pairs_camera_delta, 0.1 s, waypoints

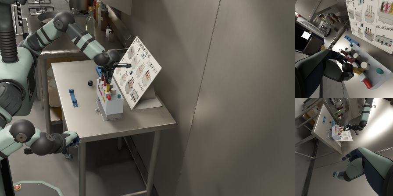R -266 187 1174, 23 68 70, 24 -73 64, 28, tips 13 11 104, 13 67 106, 5 37 62, -8 34 55. L -199 -96 1664, -10 82 56, 34 56 -75, 33, tips 13 -17 104, 20 -62 106, 6 -62 106, -8 -34 55. Base. Camera 1954, 10 -82 -56

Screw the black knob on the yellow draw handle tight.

R: position x=+1 y=+1 z=+0 rotation rx=-0.1 ry=+0.1 rz=+0.2 grip=+1 thumb thumb_x=+0 thumb_y=+0 thumb_z=+0 index index_x=+0 index_y=-1 index_z=+0 middle middle_x=+0 middle_y=+0 middle_z=-1 ring ring_x=+0 ring_y=+0 ring_z=+0 | L: position x=+1 y=+1 z=+0 rotation rx=-0.1 ry=+0.3 rz=+0.5 grip=-8 thumb thumb_x=+0 thumb_y=-5 thumb_z=+0 index index_x=+0 index_y=+6 index_z=+0 middle middle_x=+0 middle_y=+6 middle_z=+0 ring ring_x=+0 ring_y=+0 ring_z=+0 | base forward=+0 left=+0 turn_left=+0.0
